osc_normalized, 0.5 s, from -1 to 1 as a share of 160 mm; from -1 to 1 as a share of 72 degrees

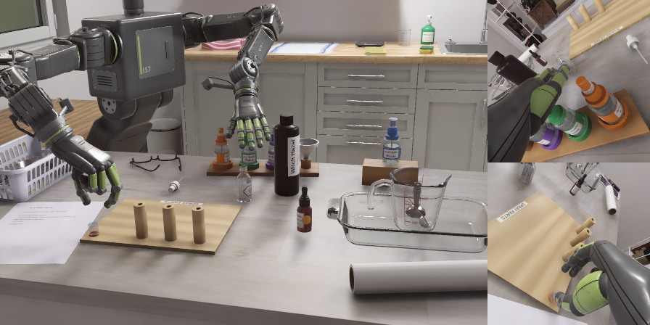R 490 -607 80, -1 1 -100, 91 42 0, 32, tips 15 23 125, 24 71 126, 7 71 125, -10 40 66, -21 39 59. L 519 -135 61, 10 -11 -99, -63 77 -15, 29, tips 56 -104 74, 27 -143 97, 5 -153 102, -17 -145 97, -40 -122 85. Base. Camera 1344 -1300 512, -55 77 -32, 82 57 -3

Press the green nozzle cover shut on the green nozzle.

[-0.013, -0.116, -0.097, 0.000, -0.002, -0.014, 0.33, 0.000, 0.000, 0.000, 0.000, 0.000, 0.000, 0.000, 0.000, 0.000, 0.000, 0.000, 0.000, 0.000, 0.000, 0.000, 0.003, 0.002, 0.000, 0.000, 0.000, 0.000, 0.39, 0.000, 0.000, 0.000, 0.000, 0.000, 0.000, 0.000, 0.000, 0.000, 0.000, 0.000, 0.000, 0.000, 0.000, 0.000, 0.000, 0.000, 0.000]
